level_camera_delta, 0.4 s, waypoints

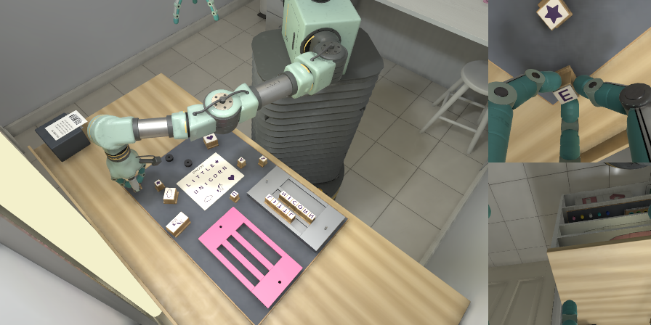R -181 646 1112, 0 100 0, 13 0 -99, 142, tips 0 -82 147, 71 41 147, -71 41 147. L -335 826 498, -2 100 -1, 52 0 -86, 15, tips 0 13 146, 16 -8 146, -14 -8 147. Base. Camera 882, -1 82 57, 100 1 0

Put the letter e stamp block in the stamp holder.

R501500499500500500500 L658460459502491501485t500498498i493501497m507502498
